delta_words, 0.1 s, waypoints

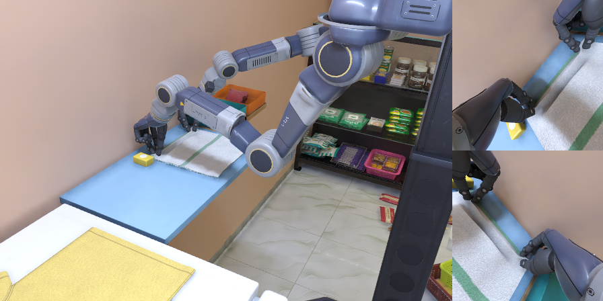R -87 597 1315, 6 100 -2, -98 6 18, 3, tips 15 36 126, 25 53 126, 7 56 127, -10 40 66, -21 39 60. L -176 596 1142, 5 100 -5, 70 -7 -71, 0, tips 16 -38 126, 25 -52 126, 7 -52 127, -10 -40 66, -21 -39 60. Base. Camera 615, 2 46 89, 100 -5 0

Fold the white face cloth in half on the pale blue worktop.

R right 1 down 3 away 1 tipaway 1 tipright 1 close 3t501521493i497490496m499489495r500500498l500500498 L down 2 near 1 tipaway 0t500491497i499504499m499506497l500500500 B500500500
